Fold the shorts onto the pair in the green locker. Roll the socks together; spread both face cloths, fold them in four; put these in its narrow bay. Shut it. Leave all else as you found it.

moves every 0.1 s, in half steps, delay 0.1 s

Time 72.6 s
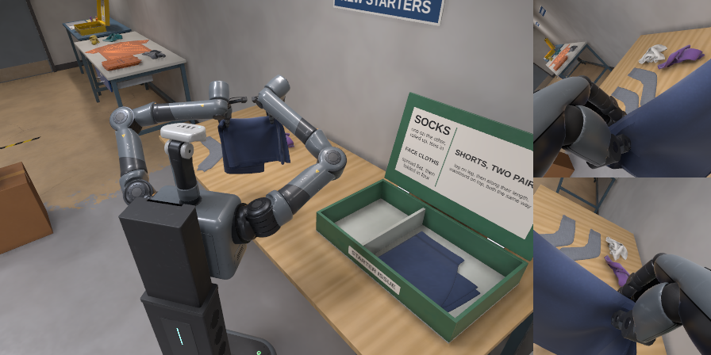C535 R497672603499600509488491599002t517542621i525560625m506561625r487554621e546670508 L453671597498600509513509401002t514458621i525442625m506439626r487445622e367644554

hold
hold
hold
hold
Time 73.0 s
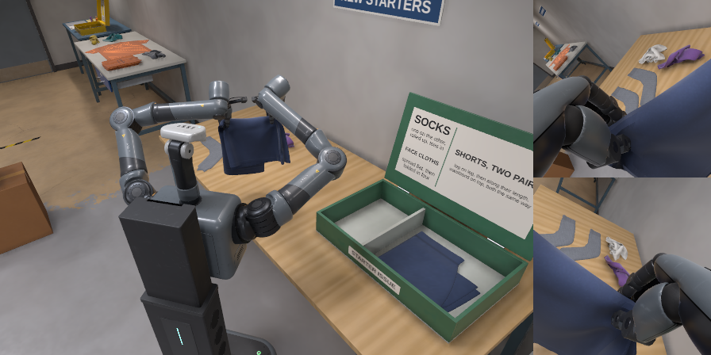C535 R497672603499600509488491599002t517542621i525560625m506561625r487554621e546670508 L453671597498600509513509401002t514458621i525442625m506439626r487446621e367644554

hold
hold
hold
hold
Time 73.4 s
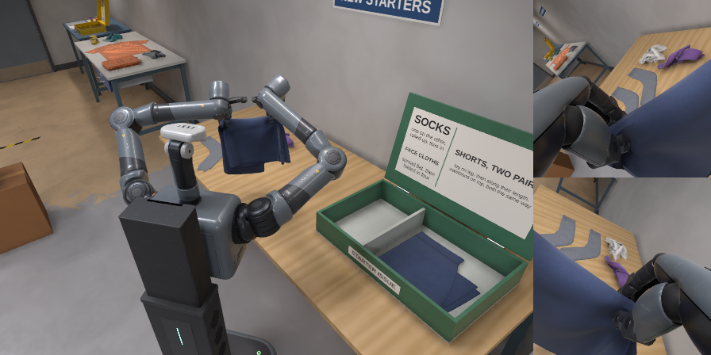C535 R497672603499600509488491599002t517542621i525560625m506561625r487554621e546670508 L453671597498600509513509401002t514458621i525442625m506439626r487446621e367644554

hold
hold
hold
hold
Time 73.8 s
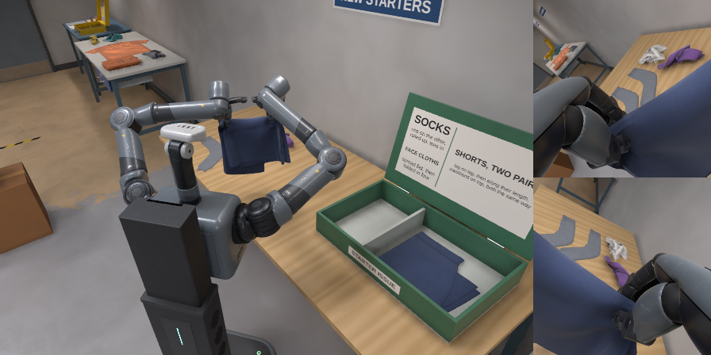C535 R497672603499600509488491599002t517542621i525560625m506561625r487554621e546670508 L453671597498600509513509401002t514458621i525442625m506439626r487446621e367644554

hold
hold
hold
hold
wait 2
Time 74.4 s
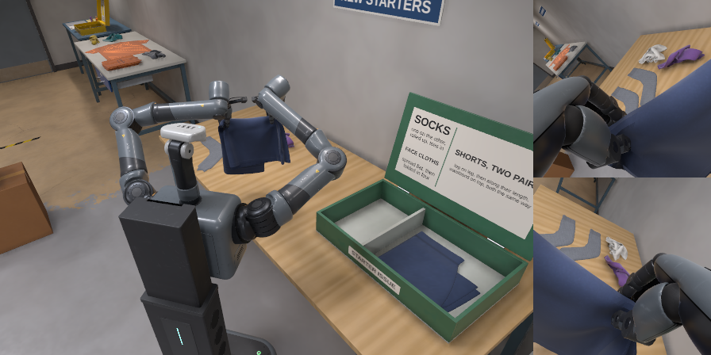C535 R497672603499600509488491599002t517542621i525560625m506561625r487554621e546670508 L453671597498600509513509401002t514458621i525442625m506439626r487446621e367644554

hold
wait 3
B500500499
B500500496
B500500490
